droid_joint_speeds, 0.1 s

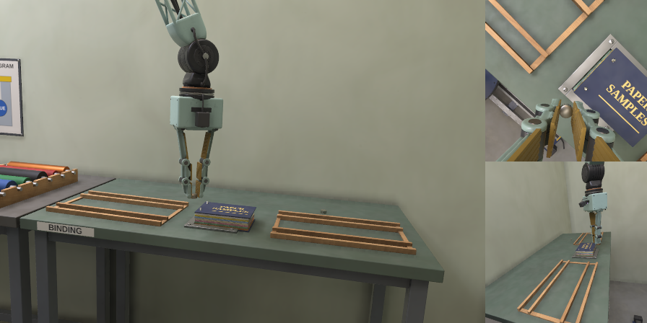R joints 43 33 121 0 26 -88, 495 -439 113, 0 0 -100, 70 -71 0, 18. Torso joints 164. Base. Camera -426 -898 369, 93 33 -17, 34 -94 5

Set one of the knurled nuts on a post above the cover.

[-0.02, 0.00, -0.03, 0.00, 0.03, -0.68, 0.95, 0.000, 0.000, 0.000, 0.00]
